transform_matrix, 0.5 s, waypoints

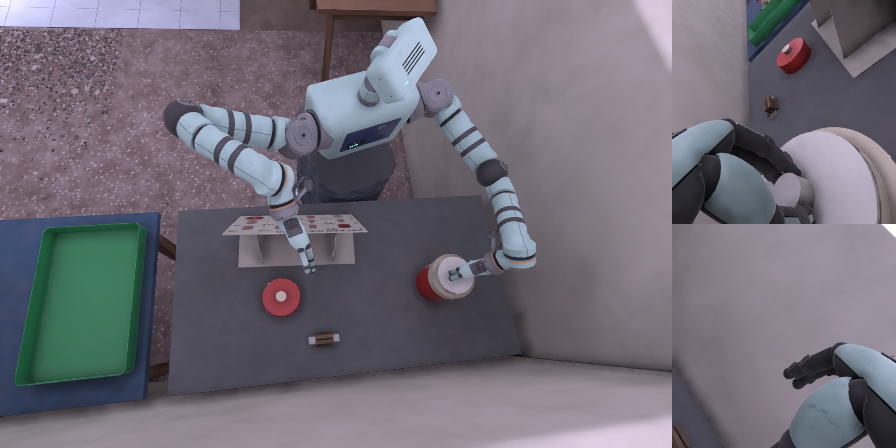R 418 -343 394, 34 0 -94, 94 0 34, 81, tips 13 -10 103, 18 89 104, 3 90 105. L 607 98 203, 2 0 -100, 2 100 0, 21, tips 12 -21 104, 20 -54 105, 5 -55 105. Base. Camera 590 -414 1172, -26 21 -94, 38 92 10
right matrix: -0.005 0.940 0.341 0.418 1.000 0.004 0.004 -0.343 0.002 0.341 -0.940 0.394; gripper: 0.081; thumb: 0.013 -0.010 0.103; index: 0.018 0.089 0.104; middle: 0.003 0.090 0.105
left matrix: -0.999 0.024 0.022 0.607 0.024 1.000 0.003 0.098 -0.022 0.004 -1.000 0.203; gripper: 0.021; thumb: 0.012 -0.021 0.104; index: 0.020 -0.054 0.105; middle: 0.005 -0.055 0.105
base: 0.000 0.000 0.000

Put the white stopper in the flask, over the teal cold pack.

right matrix: -0.005 0.940 0.341 0.419 1.000 0.004 0.004 -0.343 0.002 0.341 -0.940 0.394
left matrix: -1.000 0.024 0.018 0.608 0.024 1.000 0.006 0.098 -0.018 0.006 -1.000 0.190; gripper: 0.006; thumb: 0.015 -0.039 0.098; index: 0.019 -0.047 0.103; middle: 0.005 -0.047 0.101
